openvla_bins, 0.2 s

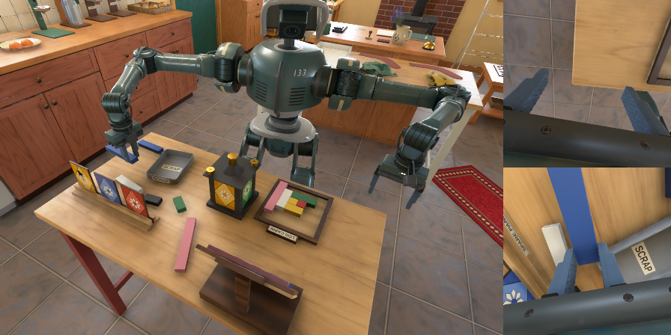R -433 -41 990, -4 77 64, 55 -52 66, 28. L 406 85 806, -4 77 64, -83 -38 41, 96. Base. Camera 1510, 3 -76 -64

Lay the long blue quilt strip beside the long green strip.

128 128 128 128 128 128 2 128 128 128 128 128 128 223 125 154 121
